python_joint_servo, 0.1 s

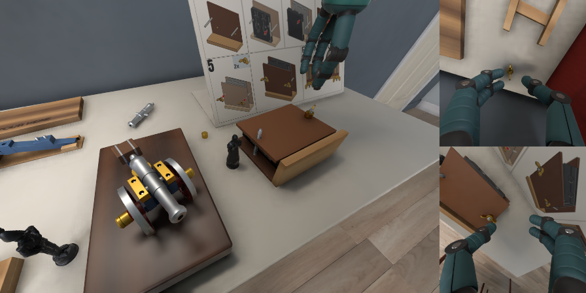R joints 83 32 -62 72 79 -95 51, 534 -73 113, -1 0 -100, 100 5 -1, 55, tips 0 -37 145, 12 36 146, -12 36 146. L joints 54 105 -89 70 -57 59 116, 265 718 56, -2 1 -100, -85 53 2, 29, tips 0 24 146, 12 -22 147, -12 -22 146. Torso joints 486. Base. Head 15 45. Camera 187 21 225, 68 18 -71, 26 -97 0
right.servo_j([1.448, 0.554, -1.076, 1.253, 1.384, -1.654, 0.898])
right.gripper.move(0.055)
right.move_thumb(0.000, -0.037, 0.145)
right.move_index(0.012, 0.036, 0.146)
right.move_middle(-0.012, 0.036, 0.146)
left.servo_j([0.939, 1.834, -1.556, 1.223, -0.999, 1.025, 2.027])
left.gripper.move(0.029)
left.move_thumb(0.000, 0.024, 0.146)
left.move_index(0.012, -0.022, 0.147)
left.move_middle(-0.012, -0.022, 0.146)
torso.move(0.486)
base.move(0.000, 0.000, 0.000)
head.move(0.263, 0.787)

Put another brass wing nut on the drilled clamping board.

right.gripper.move(0.056)
left.servo_j([0.903, 1.798, -1.567, 1.198, -0.955, 0.979, 1.994])
left.move_thumb(0.000, 0.024, 0.145)
left.move_index(0.012, -0.022, 0.146)
left.move_middle(-0.012, -0.022, 0.147)
head.move(0.265, 0.785)
